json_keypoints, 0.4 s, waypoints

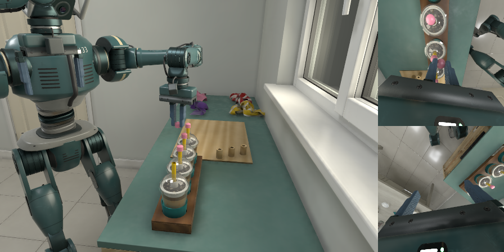R 350 -121 392, 0 0 -100, 0 100 0, 110. L 438 207 236, -1 1 -100, -92 -40 1, 19. Base. Camera 1018 -344 530, -65 67 -36, 72 70 1
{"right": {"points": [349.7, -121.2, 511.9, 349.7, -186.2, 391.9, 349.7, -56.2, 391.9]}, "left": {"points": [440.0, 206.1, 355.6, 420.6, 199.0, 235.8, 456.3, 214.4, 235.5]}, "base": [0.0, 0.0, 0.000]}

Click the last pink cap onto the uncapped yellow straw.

{"right": {"points": [349.7, -121.3, 511.7, 349.6, -186.3, 391.7, 349.6, -56.3, 391.7]}, "left": {"points": [546.2, 90.9, 361.7, 537.8, 85.2, 241.7, 554.3, 96.5, 241.7]}, "base": [0.1, 0.0, 0.000]}
